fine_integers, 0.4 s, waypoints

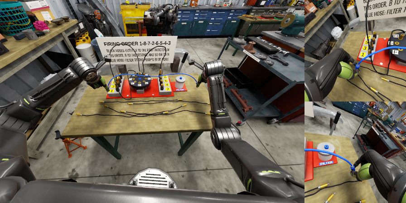R 628 -265 144, 14 9 -99, 81 -58 6, 2, tips 14 34 124, 16 57 126, 7 45 62, -10 43 56, -22 42 51. L 533 298 166, 12 -24 -96, -68 -73 9, 2, tips 14 -35 124, 16 -58 126, 7 -45 63, -10 -43 56, -22 -42 51. Base. Head 3 49. Camera 101 6 570, 65 4 -76, 6 -100 0
62831,-26543,14384,-27677,-14362,-2504,231,1432,3408,12434,1574,5730,12605,652,4548,6247,-1008,4267,5601,-2191,4190,5088,53275,29773,16604,27475,-10615,3019,183,1442,-3451,12417,1567,-5794,12623,663,-4474,6261,-975,-4336,5557,-2198,-4161,5085,0,0,0,559,8607

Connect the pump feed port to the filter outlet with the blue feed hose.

68082,-24851,17627,-25464,-12802,-4407,0,1939,6172,11222,2126,2923,11248,649,4545,6230,-1060,4219,5662,-2124,4111,5149,59043,26124,19443,27835,-7229,5554,0,1619,-4935,11991,1807,-4261,12090,659,-4476,6332,-984,-4360,5540,-2153,-4126,5082,-4,2,2,530,8608
